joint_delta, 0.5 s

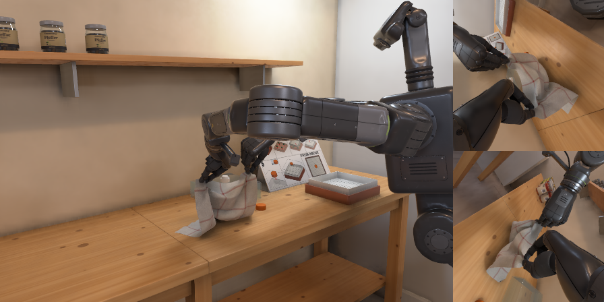R joints 100 11 -89 98 58 -61 14, 519 113 881, 41 -13 -90, 30 96 0, 0, tips 15 40 123, 17 54 124, 6 45 63, -10 43 56, -22 42 51. L joints 121 62 -117 102 108 -39 -84, 577 272 878, 67 12 -74, 11 96 26, 0, tips 14 -38 126, 18 -51 126, 6 -44 67, -10 -42 60, -21 -40 54. Torso joints 182. Base. Camera -83 1072 1156, 58 -80 -18, -81 -58 -2

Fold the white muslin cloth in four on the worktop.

R445496491514504517536500t501507498i501494498m500499501r500500500l500500500 L505506442535466469524500t502490497i500509497m500500501r500500500l500500499 B500500500
